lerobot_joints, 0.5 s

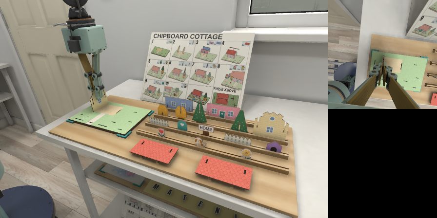R joints 45 31 133 -2 17 -43, 414 -387 85, -1 0 -100, 0 -100 0, 2. Torso joints 18. Base. Camera -94 -961 382, 77 43 -47, 46 -89 -6
{"j1.pos": 44.8, "j2.pos": 30.8, "j3.pos": 132.7, "j4.pos": -2.1, "j5.pos": 16.9, "j6.pos": -43.0, "grip.pos": 1, "t1.pos": 17.9, "forward.pos": 0.0, "left.pos": 0.0, "turn_left.pos": 0.0}

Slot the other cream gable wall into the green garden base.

{"j1.pos": 44.8, "j2.pos": 27.4, "j3.pos": 132.0, "j4.pos": -1.7, "j5.pos": 21.0, "j6.pos": -43.4, "grip.pos": 10, "t1.pos": 18.0, "forward.pos": -0.1, "left.pos": -0.2, "turn_left.pos": 0.0}
